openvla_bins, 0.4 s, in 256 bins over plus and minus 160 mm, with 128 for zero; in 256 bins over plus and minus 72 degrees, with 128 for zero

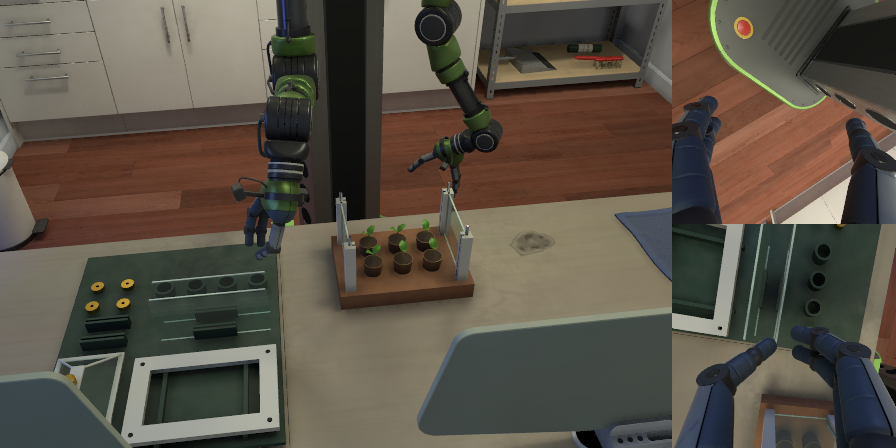R -138 39 1094, -38 73 57, -35 -68 64, 14, tips 0 -16 145, 12 15 146, -12 15 146. L 297 -134 1866, -29 65 70, -87 -48 9, 126, tips 0 75 145, 12 -74 147, -12 -74 147. Base. Camera 1640, -3 -78 -63

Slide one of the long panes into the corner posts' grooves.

78 160 109 129 147 140 29 128 128 128 128 128 128 128 128 128 128 128 128 128 128 128 255 128 128 128 128 128 128 128 128 128 128 128 128
